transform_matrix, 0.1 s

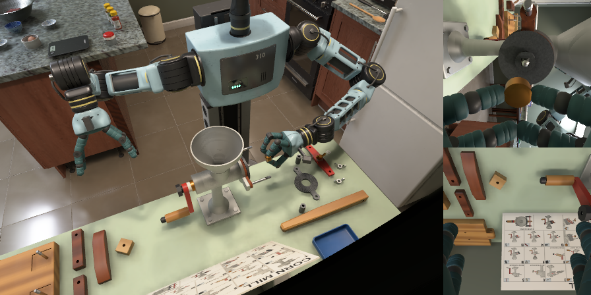R 300 -489 292, 50 0 -87, 0 100 0, 112, tips 19 -66 131, 19 66 131, -19 66 131, -19 -66 131. L 360 -72 163, -1 -99 -11, 0 -11 99, 18, tips 19 17 109, 19 -17 109, -19 -6 108, -19 6 108. Base. Camera 828 -358 832, -62 21 -76, 38 92 -5
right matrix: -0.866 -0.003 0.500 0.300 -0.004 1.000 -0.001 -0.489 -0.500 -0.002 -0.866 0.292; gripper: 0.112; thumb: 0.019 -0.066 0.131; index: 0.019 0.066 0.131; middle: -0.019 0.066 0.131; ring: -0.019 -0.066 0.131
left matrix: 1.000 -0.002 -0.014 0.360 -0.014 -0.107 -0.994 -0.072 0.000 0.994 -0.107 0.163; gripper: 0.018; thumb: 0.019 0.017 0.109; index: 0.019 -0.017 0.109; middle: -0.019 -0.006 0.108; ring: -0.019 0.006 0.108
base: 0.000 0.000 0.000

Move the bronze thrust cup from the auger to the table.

right matrix: -0.867 -0.002 0.499 0.300 -0.004 1.000 -0.001 -0.489 -0.499 -0.003 -0.867 0.292
left matrix: 1.000 -0.006 -0.018 0.344 -0.018 -0.498 -0.867 -0.039 -0.004 0.867 -0.498 0.147; gripper: 0.003; thumb: 0.019 0.015 0.108; index: 0.019 -0.013 0.107; middle: -0.019 -0.003 0.106; ring: -0.019 0.004 0.107
